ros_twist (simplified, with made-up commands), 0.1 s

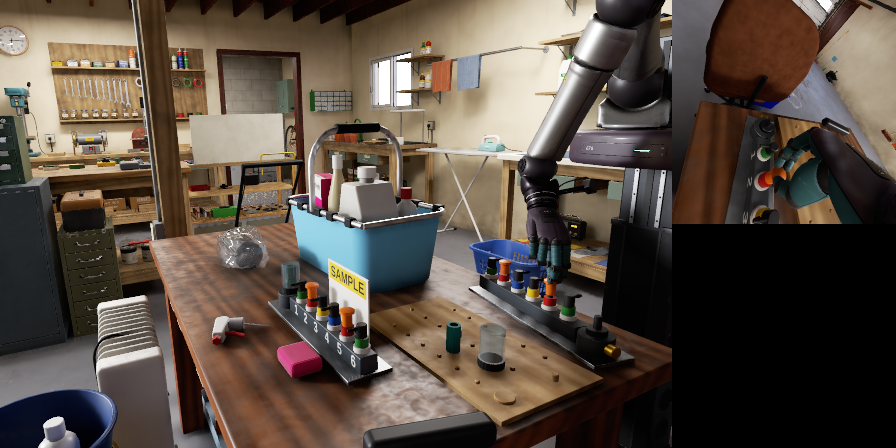R 382 70 115, 0 0 -100, 58 81 0, 11, tips 15 35 123, 23 59 124, 6 63 125, -10 41 59, -22 41 54. Base. Camera 1165 652 435, -44 -87 -22, -89 45 -3

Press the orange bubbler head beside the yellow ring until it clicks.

twist: {linear: {x: -0.010, y: -0.002, z: -0.009}, angular: {x: 0.00, y: 0.00, z: 0.00}}
gripper: {position: 0.000}
thumb: {thumb_x: 0.000, thumb_y: 0.000, thumb_z: 0.000}
index: {index_x: 0.000, index_y: 0.000, index_z: 0.000}
middle: {middle_x: 0.000, middle_y: 0.000, middle_z: 0.000}
ring: {ring_x: 0.000, ring_y: 0.000, ring_z: 0.000}
little: {little_x: 0.000, little_y: 0.000, little_z: 0.000}
cmd_vel: {linear: {x: 0.000, y: 0.000}, angular: {z: 0.00}}
